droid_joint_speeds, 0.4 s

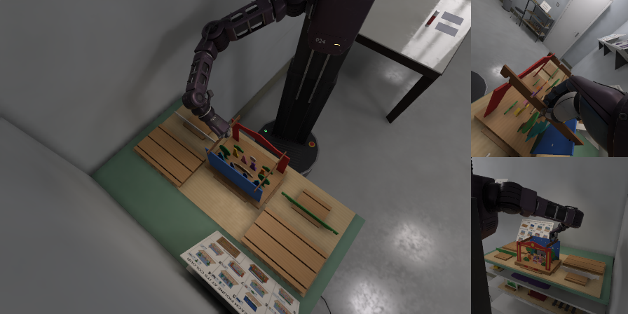R joints 58 56 -68 67 117 -70 -78, 502 -288 1075, -4 6 -100, 24 97 5, 0, tips 13 33 104, 20 45 105, 5 44 106, -8 36 47, -18 35 43. Torso joints 886. Base. Camera 975 -73 1953, -40 -14 -90, -33 94 0

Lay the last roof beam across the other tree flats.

[0.02, 0.02, 0.01, 0.04, -0.01, -0.02, 0.03, 1.00, 0.000, 0.000, 0.000, 0.000, 0.000, 0.000, 0.000, 0.000, 0.000, 0.000, 0.000, 0.000, 0.000, 0.000, 0.000, 0.000, 0.000, 0.000, 0.000]
